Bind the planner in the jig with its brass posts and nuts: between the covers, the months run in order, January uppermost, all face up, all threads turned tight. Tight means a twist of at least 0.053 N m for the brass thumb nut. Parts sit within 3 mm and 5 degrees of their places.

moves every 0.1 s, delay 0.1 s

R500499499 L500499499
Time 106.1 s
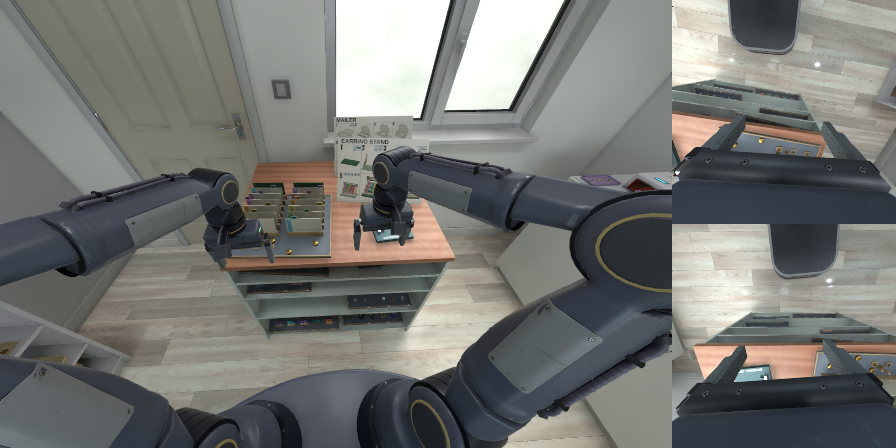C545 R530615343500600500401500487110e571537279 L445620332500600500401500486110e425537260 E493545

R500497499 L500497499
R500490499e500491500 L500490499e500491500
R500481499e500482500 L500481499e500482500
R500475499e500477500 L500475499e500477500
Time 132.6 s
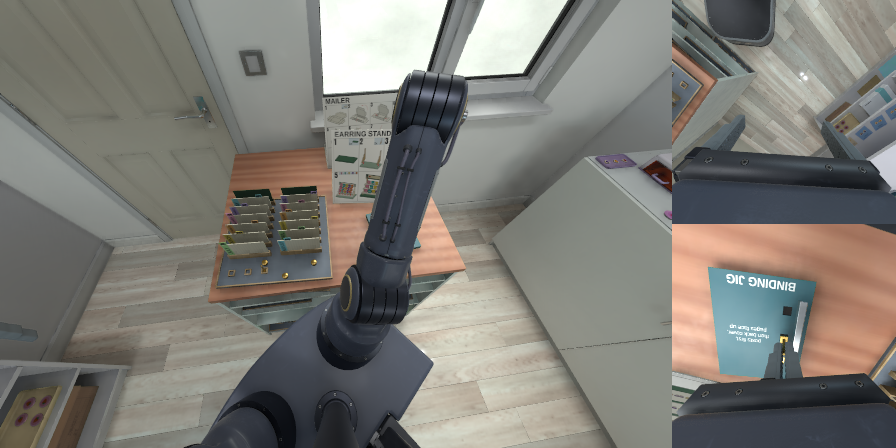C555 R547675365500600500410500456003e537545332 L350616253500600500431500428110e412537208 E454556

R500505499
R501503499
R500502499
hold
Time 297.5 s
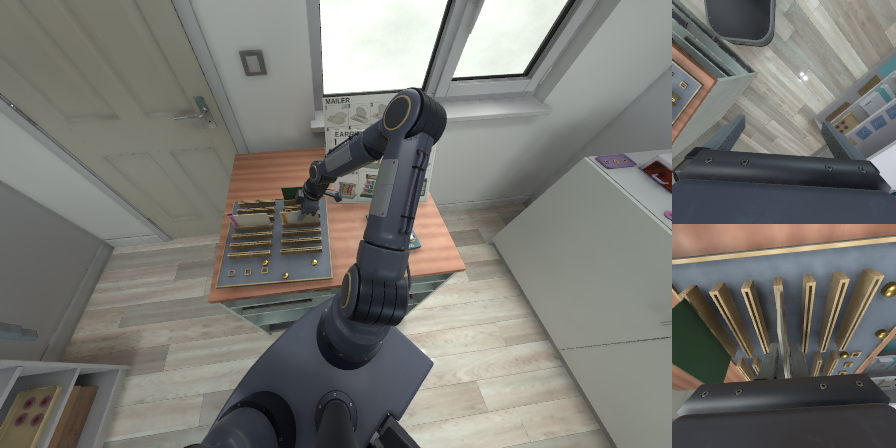C555 R468670373458591496509500400011e538559347 L350616253500600500431500428110e412537208 E454556

hold
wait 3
R500494499
R500486499
R501474499
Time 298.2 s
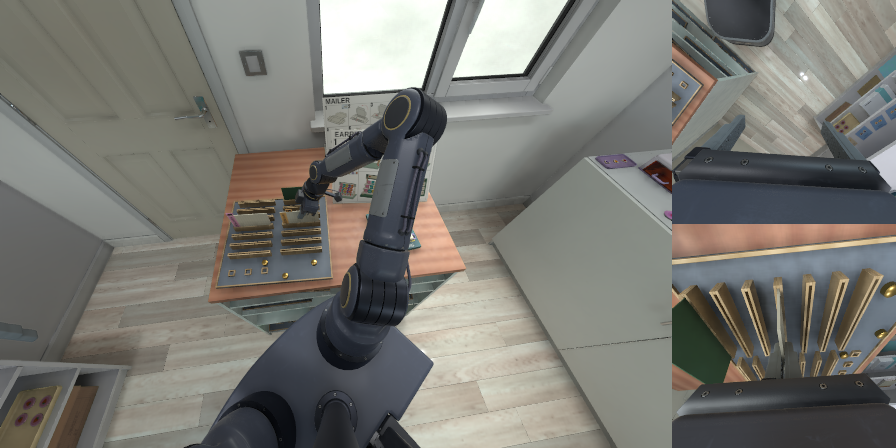C555 R468669373458591496509500400002e538559346 L350616252500600500431500428110e412537208 E454556

R503466500499501501500
R511470498496504503500
R519481497493507505500
R526493497490509508500e529504492
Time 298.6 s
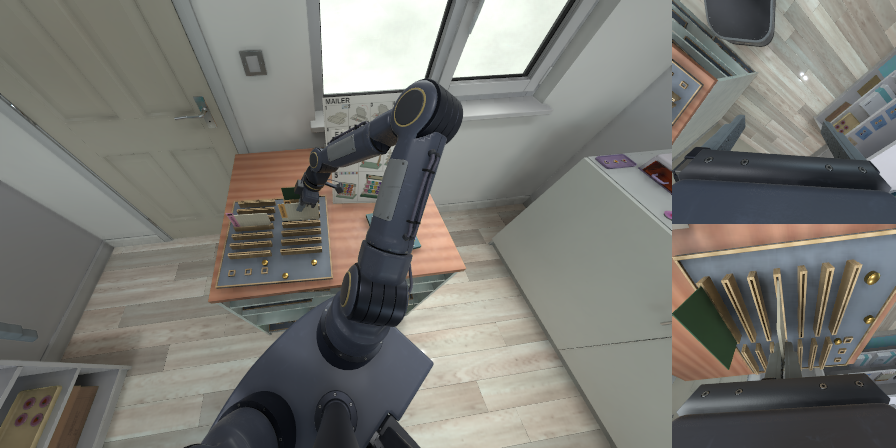C555 R470658373456590495507498400002e542553339 L350616253500600500431500428110e412537208 E454556

R530500496488511509500e532510495
R532503496487511509500
R532503496487511509500
R531503496488511509500
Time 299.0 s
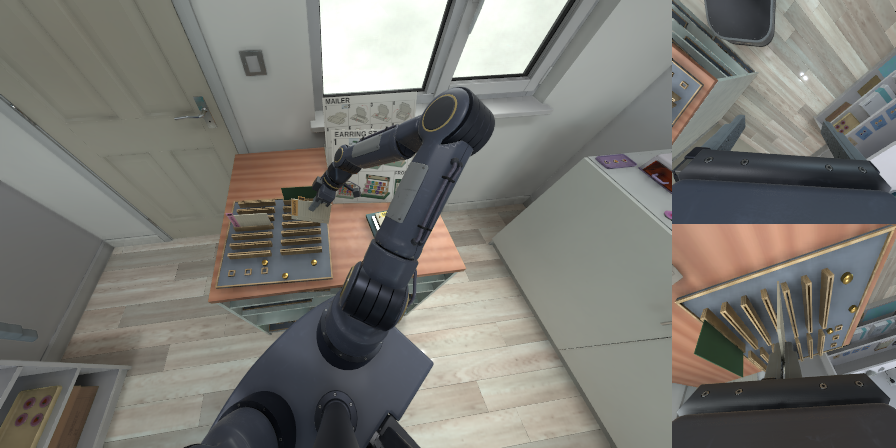C555 R481656371445583488493482402002e554555336 L350616253500600500431500428110e412537208 E454556

R531503496488512509500
R531503496488512509500
R531502497488511509500
R532502497487511509500
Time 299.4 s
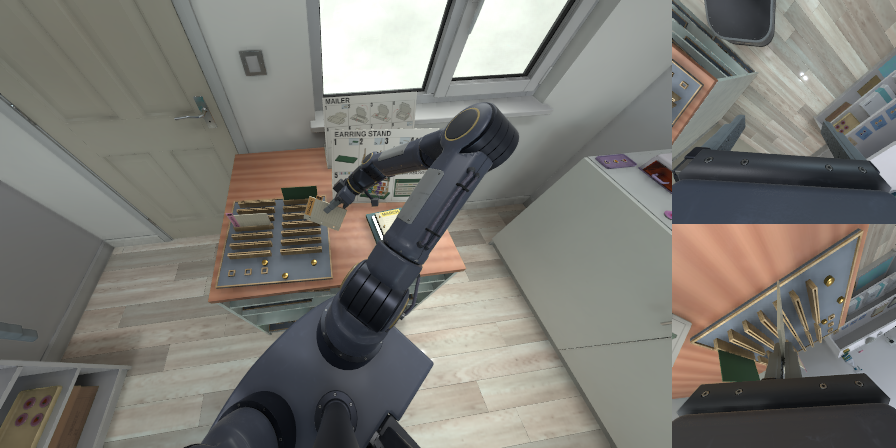C555 R494658370432572485481463409002e564560333 L350616253500600500431500428110e412537208 E454556

R532502497487511509500
R532503497487511509500
R532503497488511509500
R531502497488511508500
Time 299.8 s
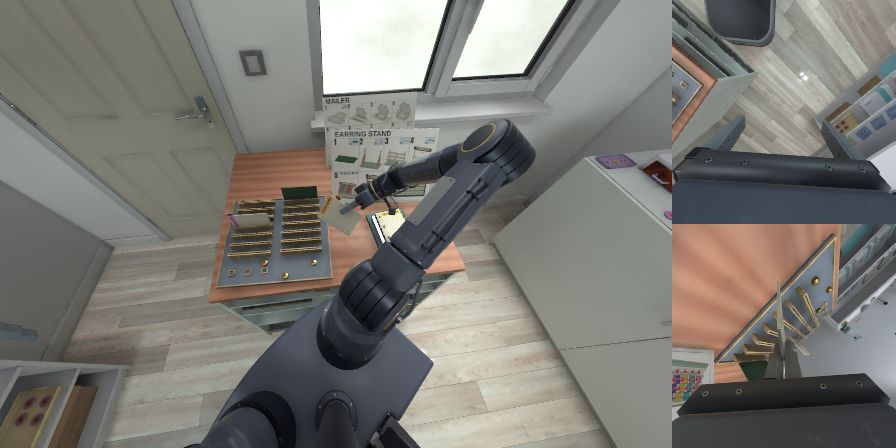C555 R506659369422561484473446420002e573566330 L350616253500600500431500428110e411537208 E454556

R532502497488512509500
R532502498488511509500
R532502498488511509500
R532502498487511509500
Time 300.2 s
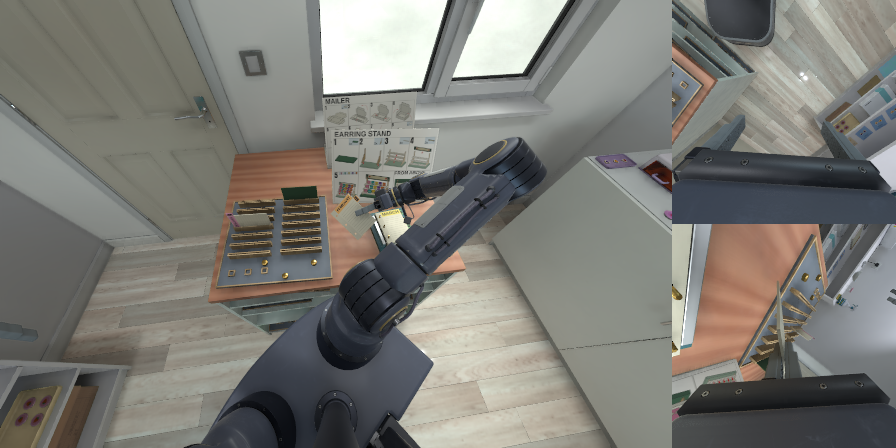C555 R520660369413548489469429437002e581572327 L350616253500600500431500428110e411538208 E454556

R533502497487512509500
R533502498488512509500
R532502498488511509500
R532503498488511509500
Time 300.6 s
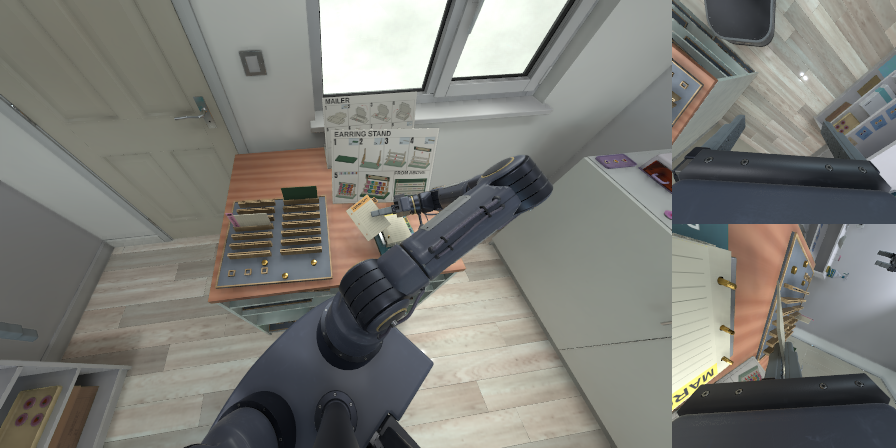C555 R533661368406534496470415456002e587579324 L350616253500600500431500428110e411538208 E454556

R533503499487511509500
R533502499488511509500
R532502499488511508500
R530504499489511508500
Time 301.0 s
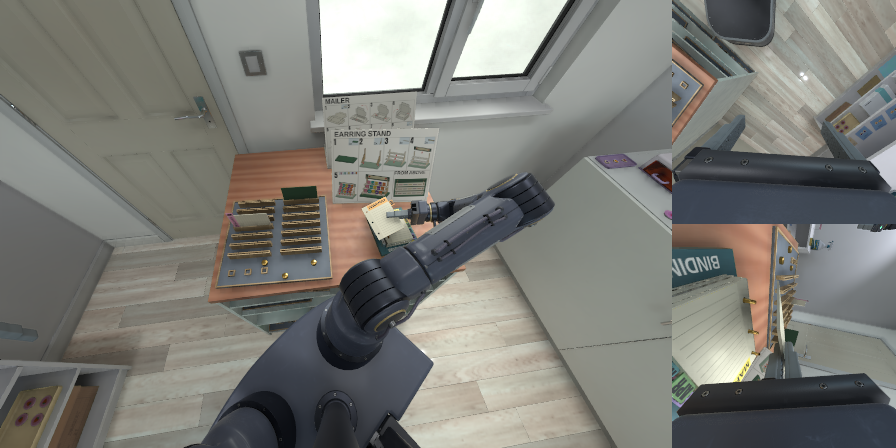C555 R549663368403521508478405480002e592587321 L350616253500600500431500428110e411538208 E454556

R525506499491509507500
R516509499494506505500
R508511499497503502500
R502510499
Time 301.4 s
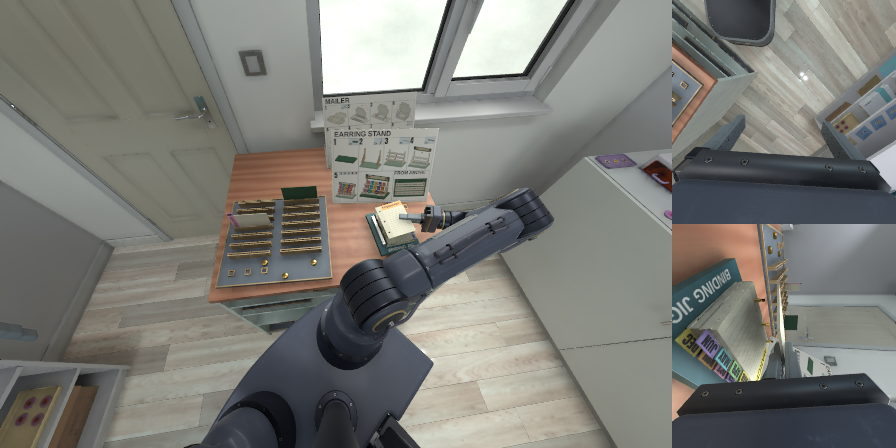C555 R559665368403513518486401495002e595594318 L350616253500600500431500428110e411538208 E454556

R500507499
hold
R500500499500500500500
hold
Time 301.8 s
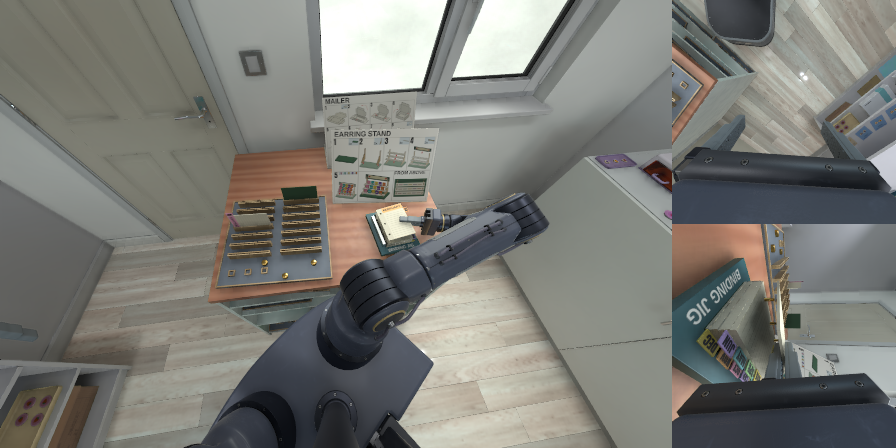C555 R560669368403513519486401497002e596597318 L350616253500600500431500428110e411538208 E454556

hold
hold
hold
R499499499
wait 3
R500501500
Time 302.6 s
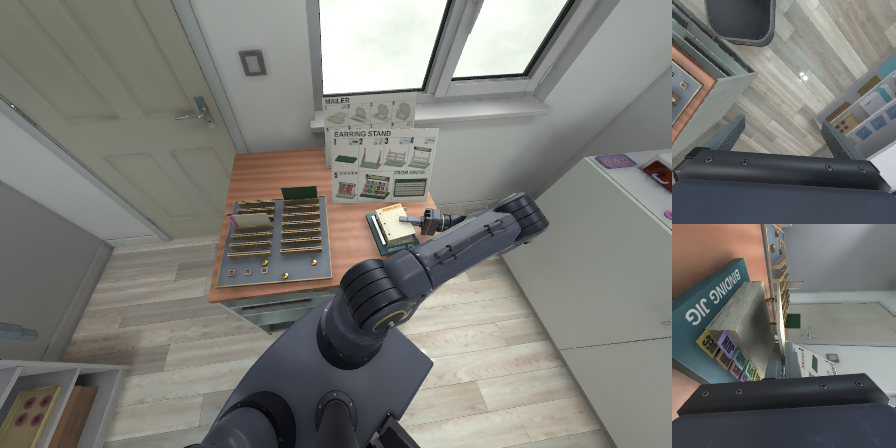C555 R560669368403513519486401497002e596597318 L350616253500600500431500428110e411538208 E454556

R500503500
R499505499501500496500
R499505498502500493500
R499504498502500492500
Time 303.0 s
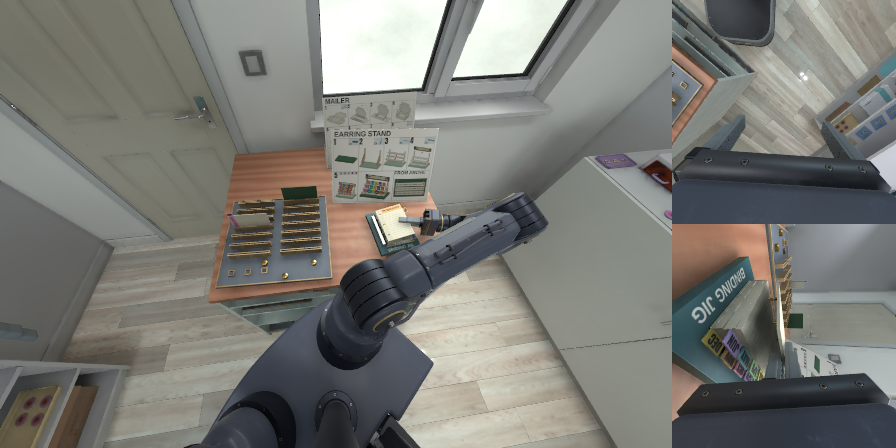C555 R560670369403516519483402496002e596597318 L350616253500600500431500428110e411538208 E454556

R499503499502500493500
hold
R500499499500500498500
hold
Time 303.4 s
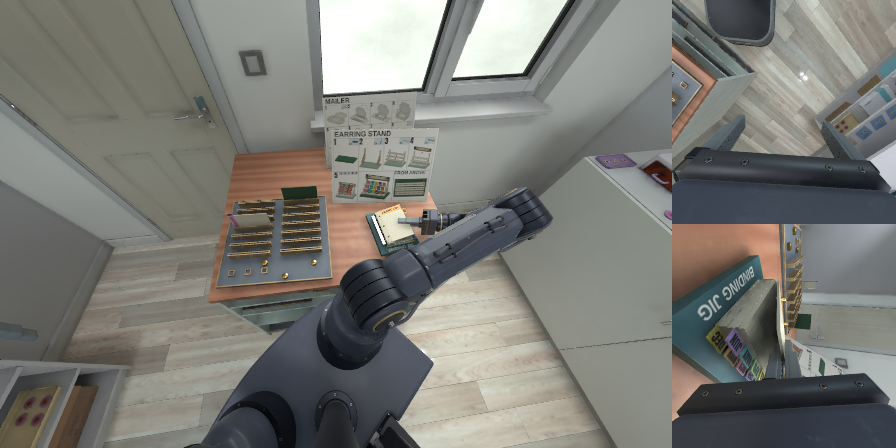C555 R559672369405523520475403494002e595593318 L350616253500600500431500428110e411538208 E454556

R500499499
R500499499501500500513
hold
hold
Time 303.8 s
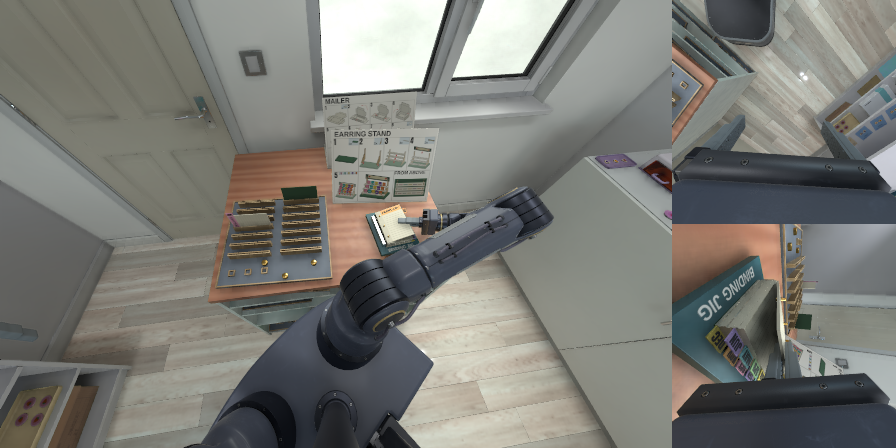C555 R559671368405524520474404493002e595592318 L350616253500600500431500428110e411538208 E454556

hold
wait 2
R501500500
R506500501500500498500
R513499502501500496500
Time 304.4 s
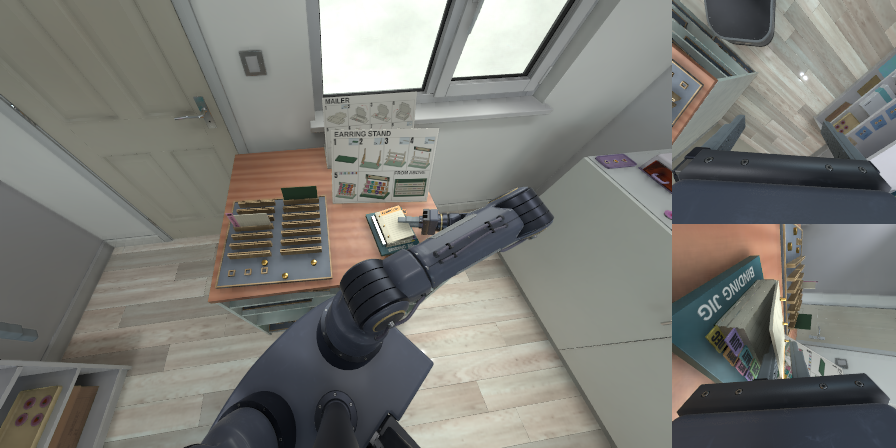C555 R560671369405524520474404493015e595593318 L350616253500600500431500428110e411538208 E454556

R526498505502500492500
R536499508503500488500
R539498509504499486500
R533498509504498487500
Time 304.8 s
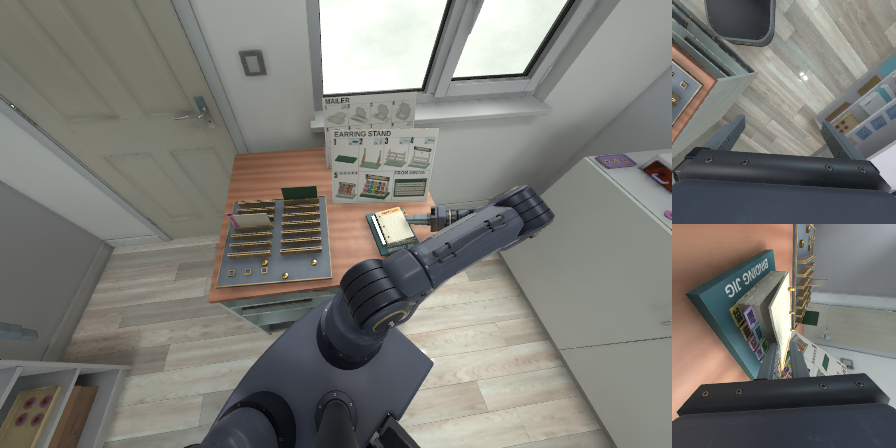C555 R570671371408534521464407491015e594591319 L350616253500600500431500428110e411538208 E454556

R507496505506496489500
R477494501508492491500
R457492498509490492500
R449492497509488493500
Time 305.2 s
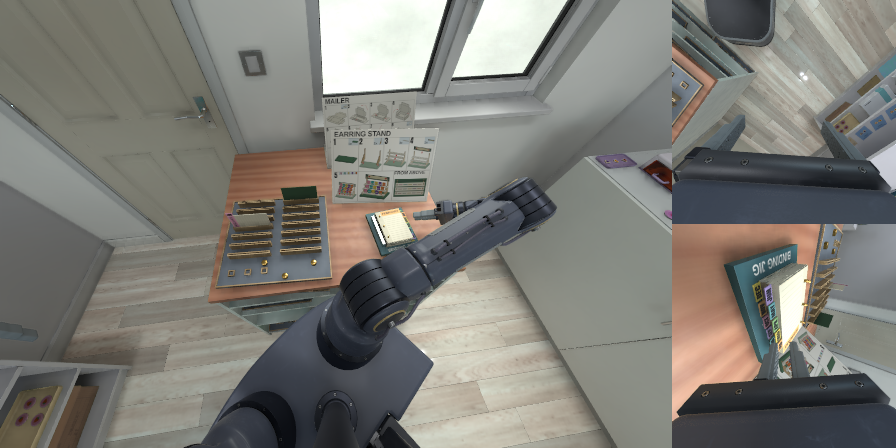C555 R575670374413545519451414483015e592586320 L350616253500600500431500428110e411538208 E454556

R445492496508488493500e485473503
R446492497508488494500
R447492496509488494500
R446491497509487494500
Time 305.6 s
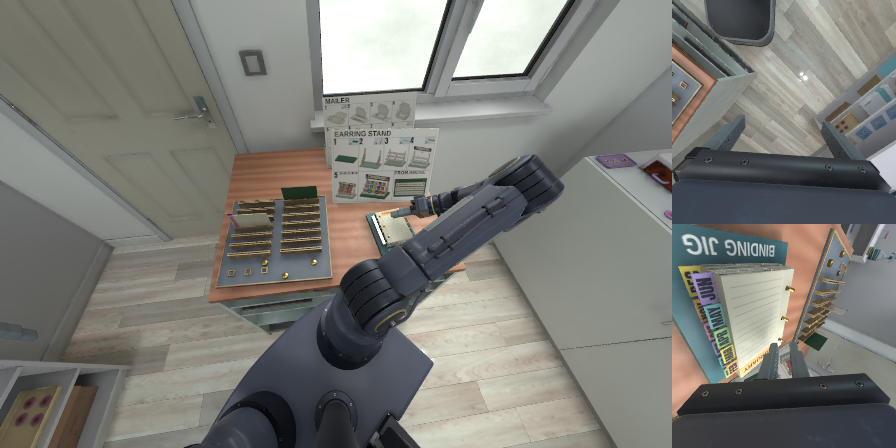C555 R551667373416553510447424461015e586574321 L350616253500600500431500428110e411537208 E454556

R447492497509488494500
R447492497509488494500
R447492497509488493500
R446492497509488493500
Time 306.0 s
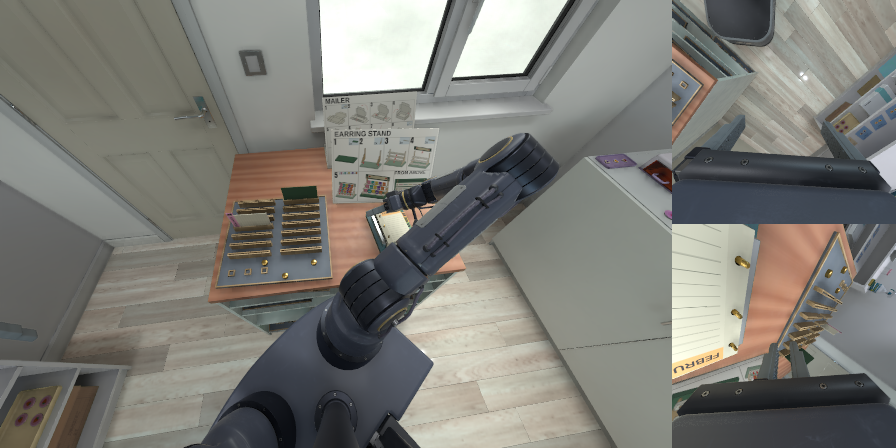C555 R528664372420560503450435443015e578566324 L350616253500600500431500428110e411537208 E454556

R447492497509488494500
R447492497508488494500
R447491497509488494500
R447492497509488494500
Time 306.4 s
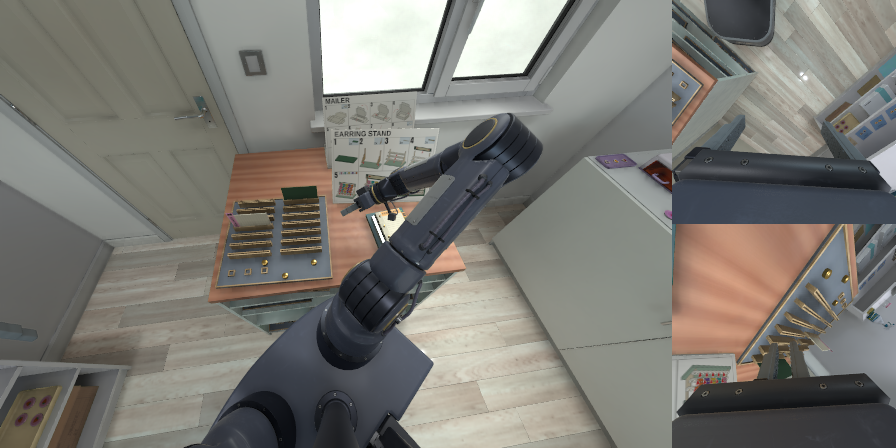C555 R508662371425566498455447428015e569560329 L350616253500600500431500428110e411537208 E454556

R446492497509487494500
R447492498509487494500
R447492497509488494500
R448492497509489494500
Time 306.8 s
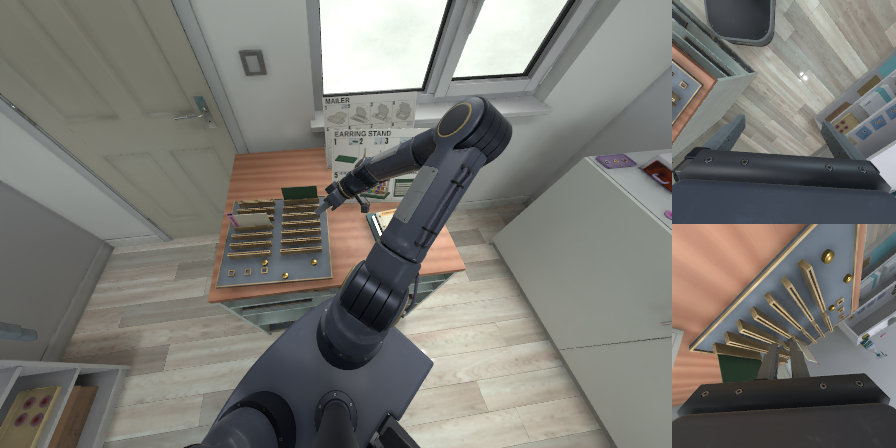C555 R486659370433574493465461415015e558557335 L350616253500600500431500428110e412537208 E454556

R447491498509488493500
R447492499509488493500
R446492498509487494500
R446492498509487494500
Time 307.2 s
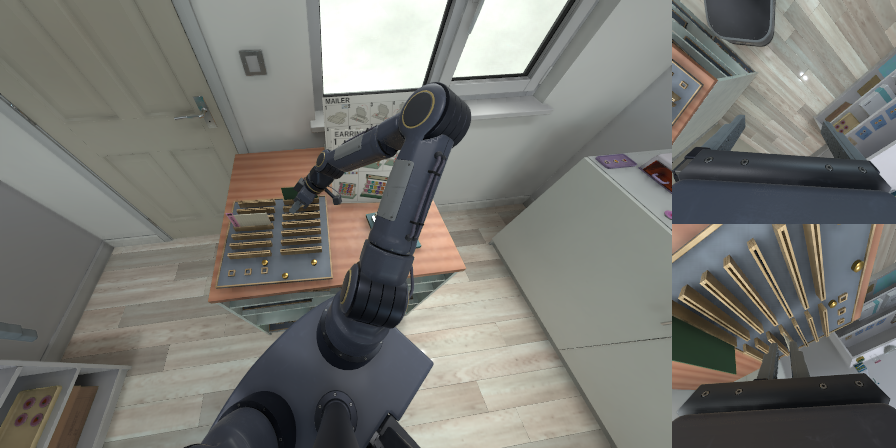C555 R461655369442581492479476405015e542554341 L350616253500600500431500428110e412537208 E454556

R447491498509488494500
R448491498509488494500
R449493498509488494500
R454495499508489495500
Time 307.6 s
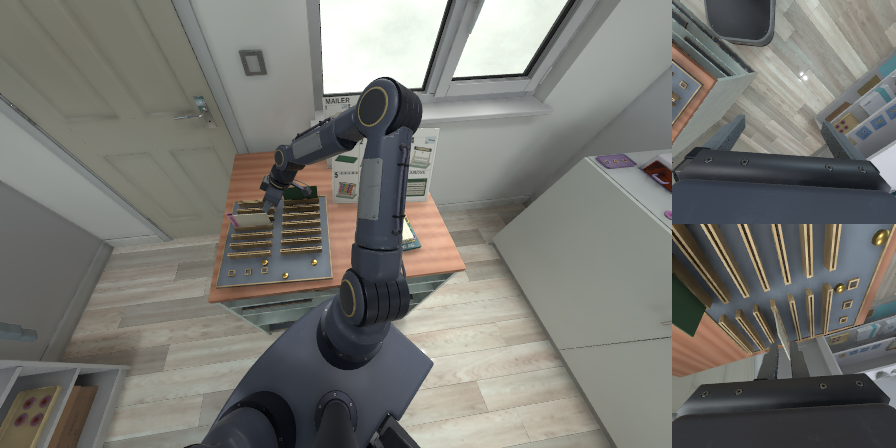C555 R438652369451587493496490401015e522554344 L350616253500600500431500428110e412537208 E454556

R465501499506492496500
R476507499505495497500
R488512499503497499500
R496511499501499500500
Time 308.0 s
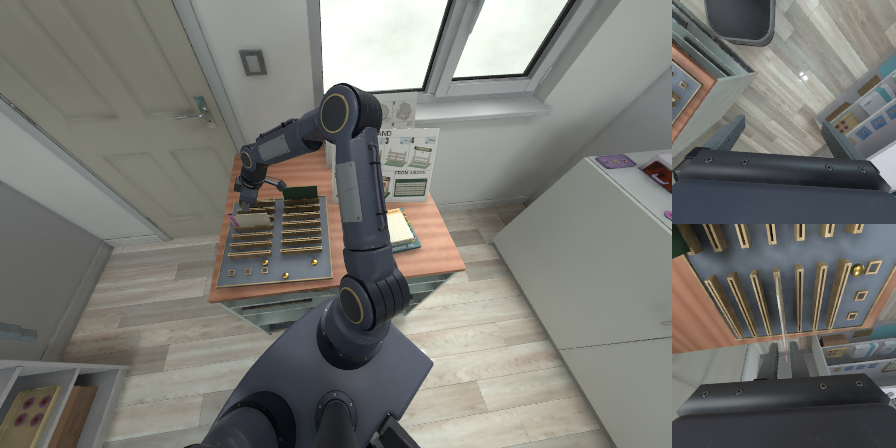C555 R424652369457590495508498400015e508556345 L351616252500600500431500428110e412537208 E454556

R501506500
hold
R501500499
hold
hold
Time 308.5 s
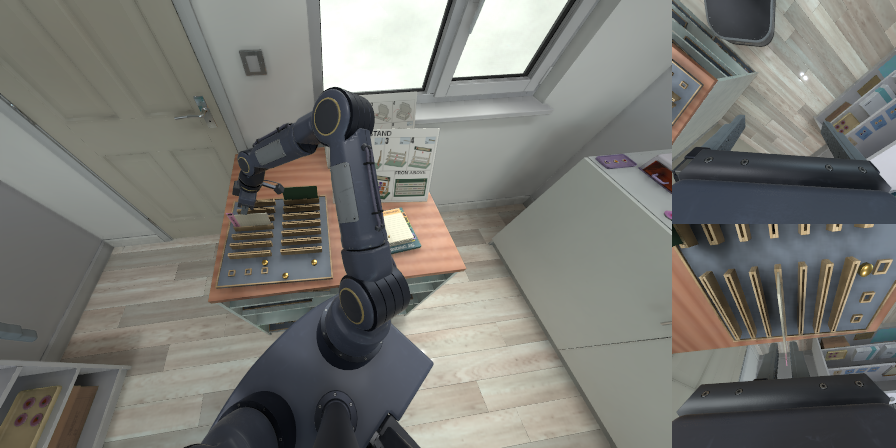C555 R421656369458591496509500400015e506558346 L350616252500600500431500428110e412537208 E454556

hold
R502499500
hold
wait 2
R501506499
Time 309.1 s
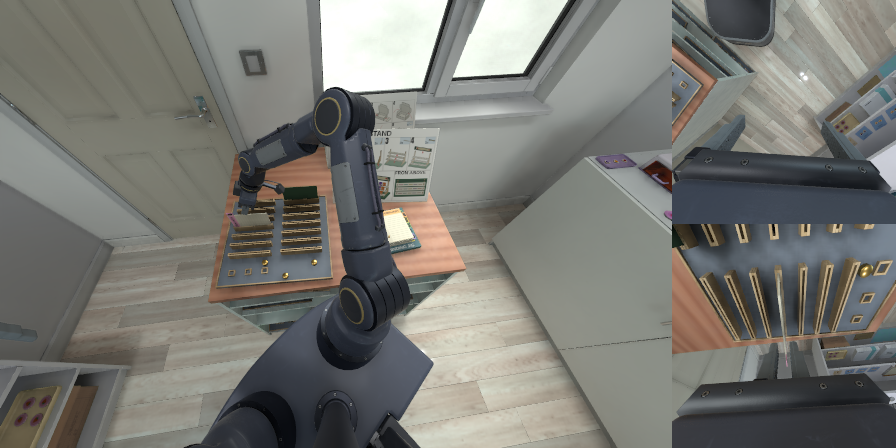C555 R422656369458591496509500400015e506558346 L350616252500600500431500428110e412537208 E454556

R501513499
R501523499
R500528500
R501526499
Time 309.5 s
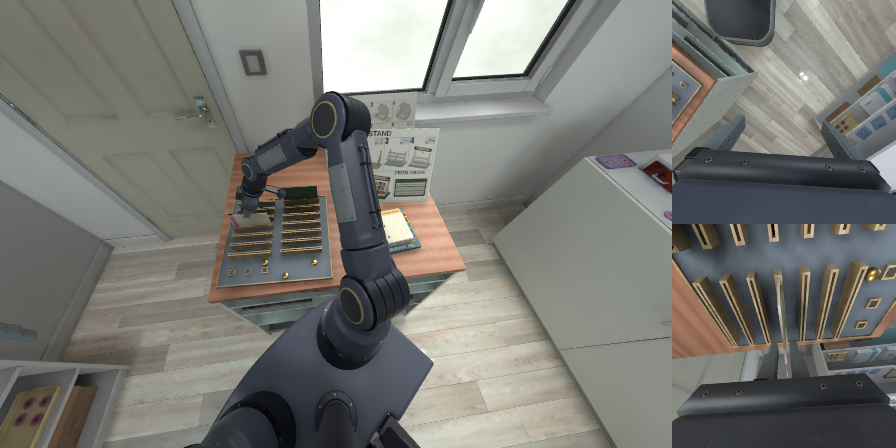C555 R422663369458591496509500400015e504560347 L350616252500600500431500428110e412537208 E454556

R501518500
R501508500
R501503499
hold
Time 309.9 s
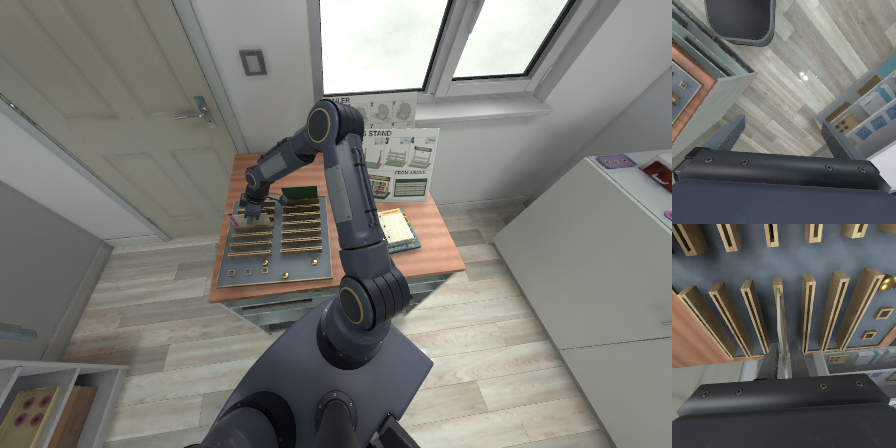C555 R422670369458591496509500400015e502565350 L351616252500600500431500428110e412537208 E454556

hold
R501499500500500500484
hold
hold
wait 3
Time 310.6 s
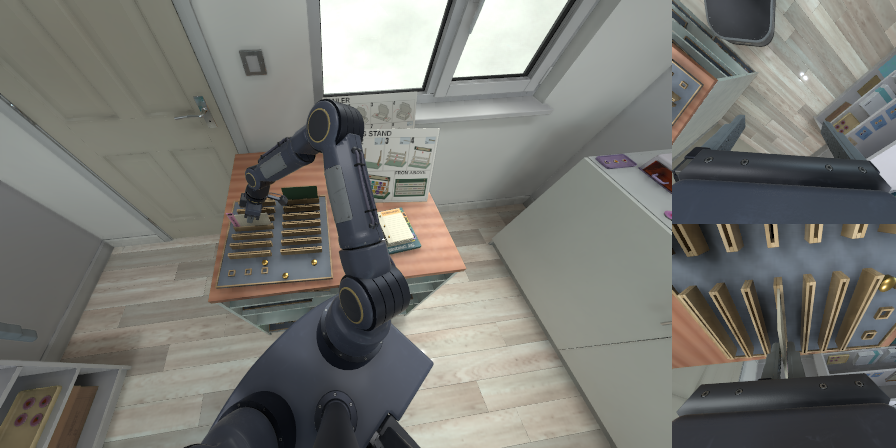C555 R422670369458591496509500400008e502565350 L350616252500600500431500428110e412537208 E454556

hold
hold
R501493499
R501486499
R501474499
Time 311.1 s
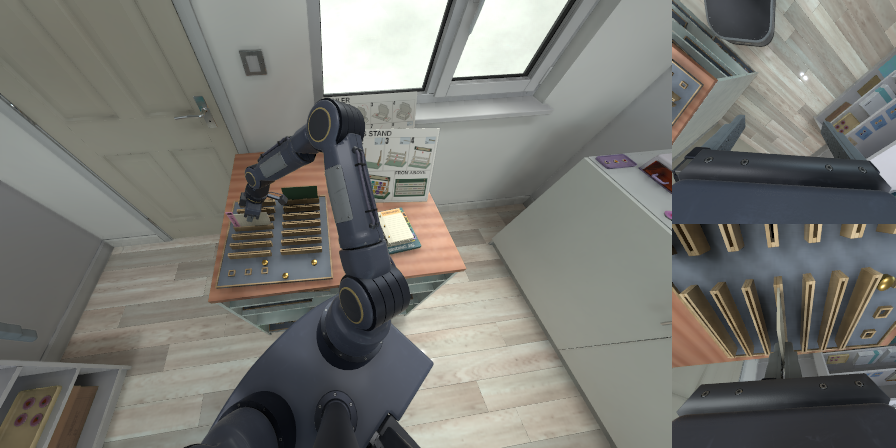C555 R422669369458591496509500400002e502565350 L351616252500600500431500428110e412537208 E454556

R504466499499501501500
R516469498496504503500
R529481498493506505500
R540492498490509508500
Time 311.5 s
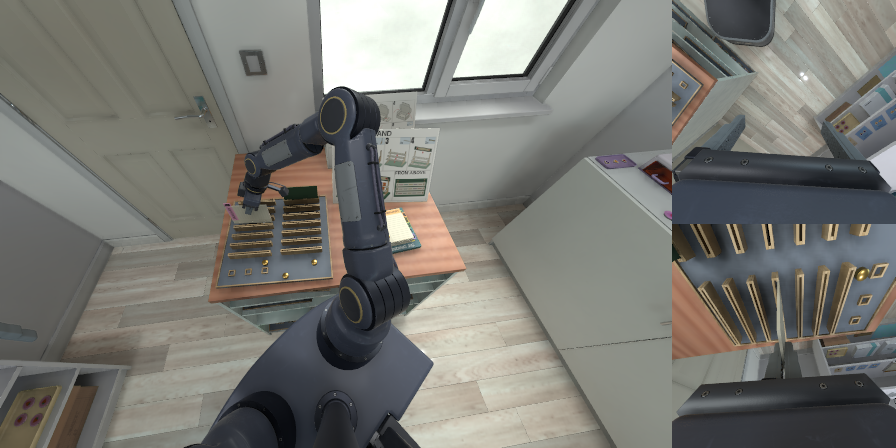C555 R426657368456589495505497400002e508558347 L351616252500600500431500428110e412537208 E454556

R545498498488511509500
R548501498487511509500
R547502497487511509500
R547502497487511509500
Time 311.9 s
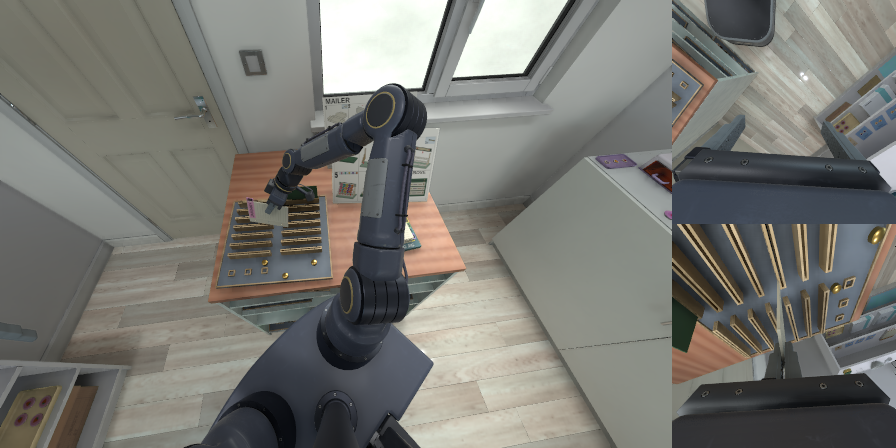C555 R444656368443582488492480402002e529558347 L350616252500600500431500428110e412537208 E454556

R549502498487511509500
R549501499488511509500
R547501498488511509500
R548501498487512509500
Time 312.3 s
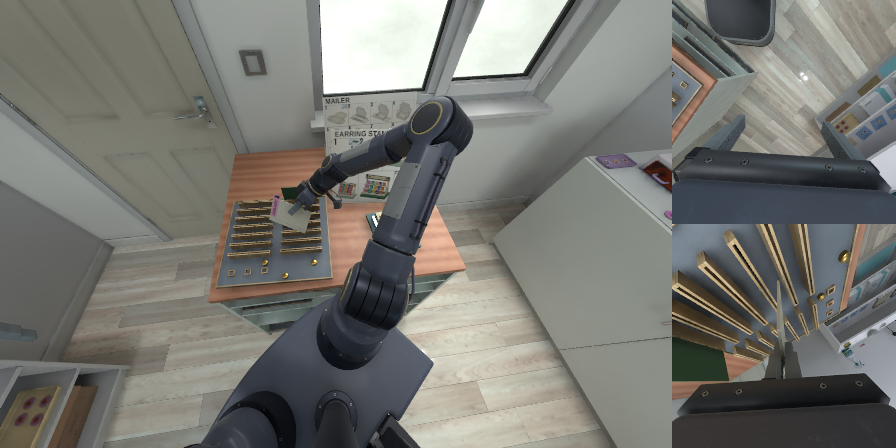C555 R464656367431571484480461410002e550562344 L350616252500600500431500428110e412537208 E454556

R549502499487512509500
R548501499488511509500
R548501499487511509500
R548501499487511509500
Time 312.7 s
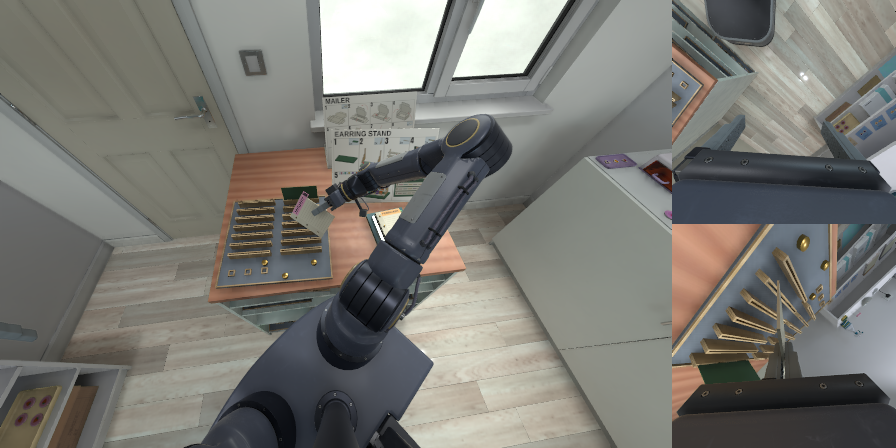C555 R482657367421560485473444422002e567566337 L350616253500600500431500428110e412537208 E454556

R548502499488512509500e528513482
R547502499488512509500e526513482
R548502499488511508500e523513483
R548502499487511508500
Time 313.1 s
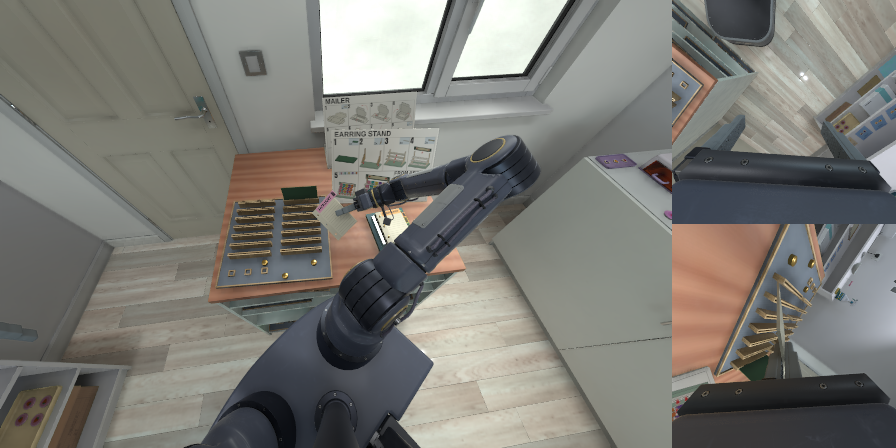C555 R505658367411544490469425441002e579571329 L350616253500600500431500428110e411537208 E454556

R547503499487511509500
R549503500488511509500
R549504500488511509500
R548504500488511509500
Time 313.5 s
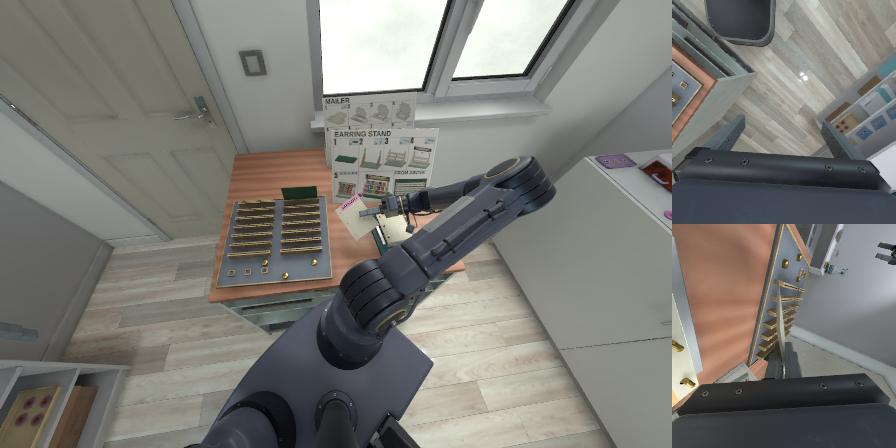C555 R525660368405532498471413461002e587577323 L350616253500600500431500428110e411538208 E454556

R549505500487512509500
R548505500488512509500
R548506500488511509500
R544507501489510508500
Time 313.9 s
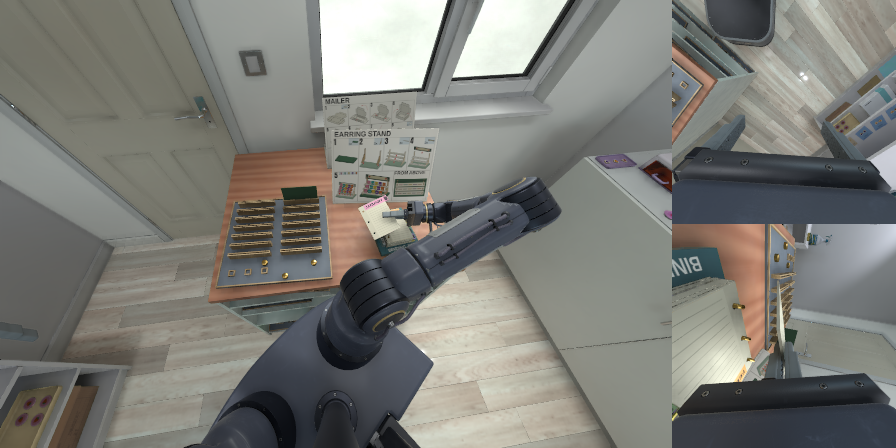C555 R546662368403520510479404482002e593585318 L350616253500600500431500428110e411538208 E454556

R538509500491509507500
R524510500494506505500
R512512500497503502500
R503510500
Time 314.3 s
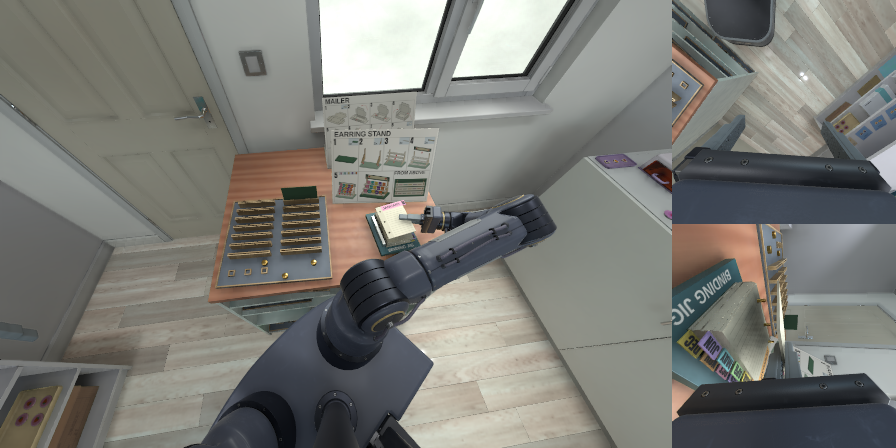C555 R559666369403513519486401496002e597595316 L350616253500600500431500428110e411538208 E454556

R500507499500500500500
hold
hold
hold
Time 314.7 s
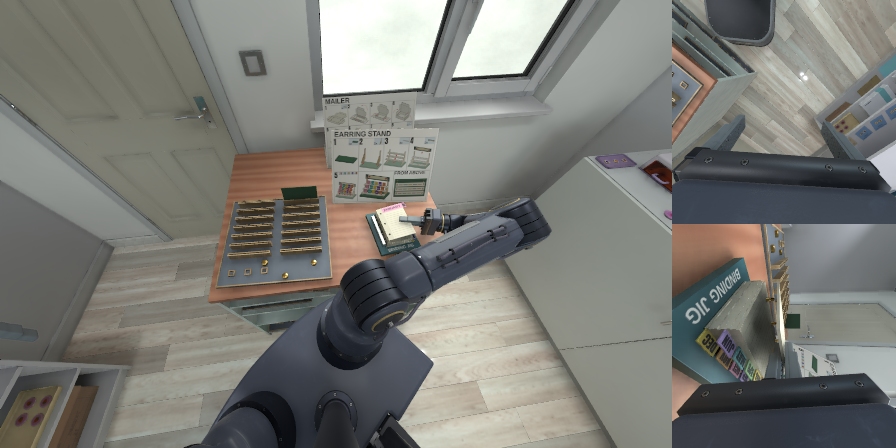C555 R560669369403513519486401496002e597598316 L350616253500600500431500428110e411538208 E454556

hold
hold
R499499499
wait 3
R500501499
R499503499
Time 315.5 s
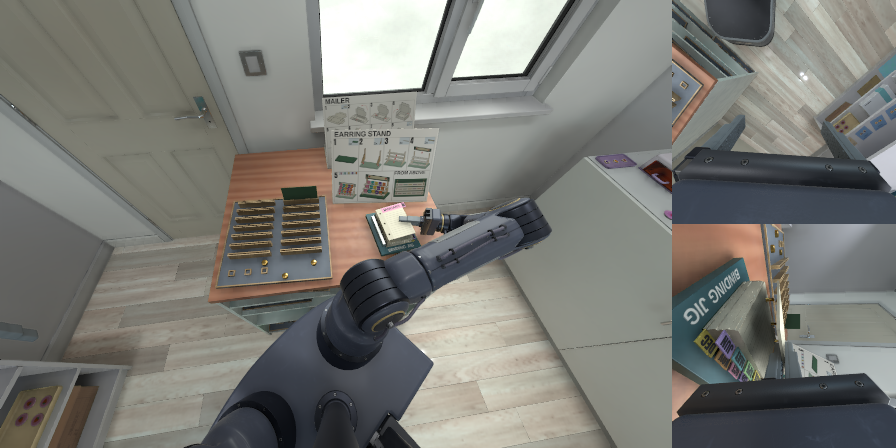C555 R560669369403513519486401496002e597598316 L350616253500600500431500428110e411538208 E454556

R499505499501500496500
R499504499502500492500
R500502499502500492500
R500501499502500493500
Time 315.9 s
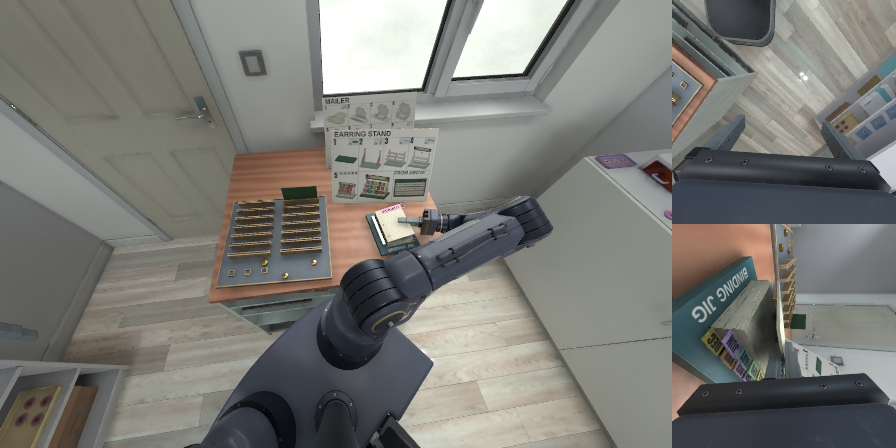C555 R559671369404519519479402495002e597596316 L350616253500600500431500428110e411538208 E454556

hold
hold
hold
R500499499500500500513
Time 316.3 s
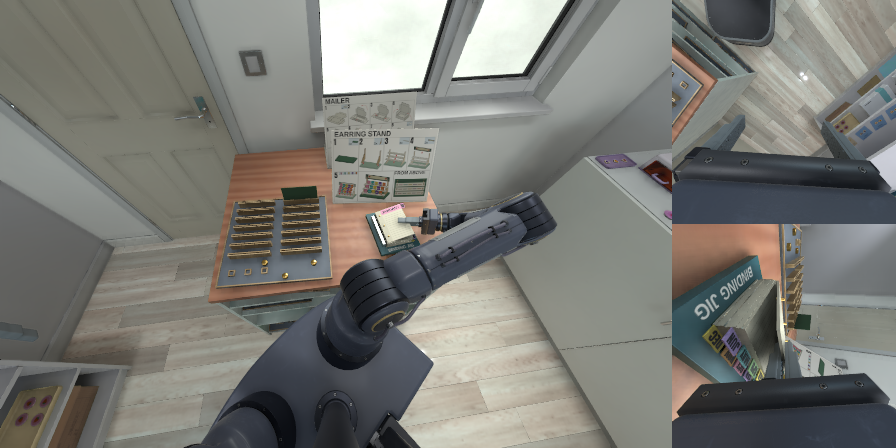C555 R559671369405523519475403493002e596594316 L350616253500600500431500428110e411538208 E454556

hold
hold
hold
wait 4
R503499499500500499500
